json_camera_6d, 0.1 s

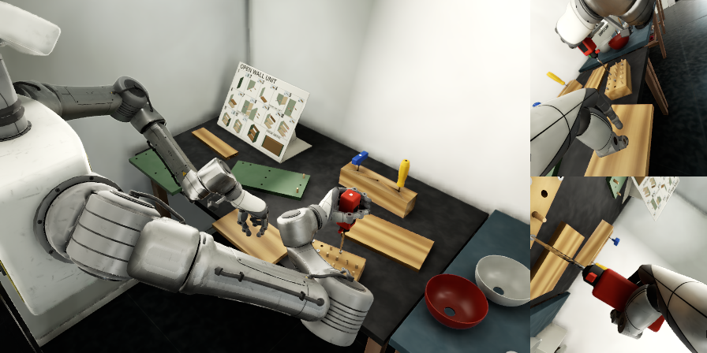R 276 88 1134, 100 8 5, 1 -62 78, 0, tips 17 39 129, 24 58 133, 6 49 130, -11 54 128. L -34 173 1271, -1 79 61, -100 -7 7, 5, tips 16 -35 134, 17 -66 135, 7 -47 80, -11 -43 71. Base. Camera 1736, 0 -79 -61
{"right": {"position": [0.276, 0.088, 1.134], "rotation": [-0.089, 0.778, 0.622, 0.013, -0.623, 0.782], "gripper": 0.000, "thumb": [0.017, 0.039, 0.129], "index": [0.024, 0.058, 0.133], "middle": [0.006, 0.049, 0.130], "ring": [-0.011, 0.054, 0.128]}, "left": {"position": [-0.034, 0.173, 1.271], "rotation": [-0.098, 0.606, -0.789, -0.995, -0.065, 0.074], "gripper": 0.005, "thumb": [0.016, -0.035, 0.134], "index": [0.017, -0.066, 0.135], "middle": [0.007, -0.047, 0.080], "ring": [-0.011, -0.043, 0.071]}, "base": [0.000, 0.000, 0.000]}

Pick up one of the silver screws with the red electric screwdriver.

{"right": {"position": [0.276, 0.090, 1.135], "rotation": [-0.094, 0.778, 0.621, 0.012, -0.623, 0.782], "gripper": 0.000, "thumb": [0.007, 0.059, 0.122], "index": [0.023, 0.047, 0.128], "middle": [0.006, 0.049, 0.130], "ring": [-0.011, 0.051, 0.128]}, "left": {"position": [-0.035, 0.173, 1.271], "rotation": [-0.098, 0.606, -0.790, -0.995, -0.066, 0.073], "gripper": 0.005, "thumb": [0.016, -0.035, 0.134], "index": [0.017, -0.066, 0.135], "middle": [0.006, -0.047, 0.079], "ring": [-0.011, -0.044, 0.071]}, "base": [0.000, 0.000, 0.000]}
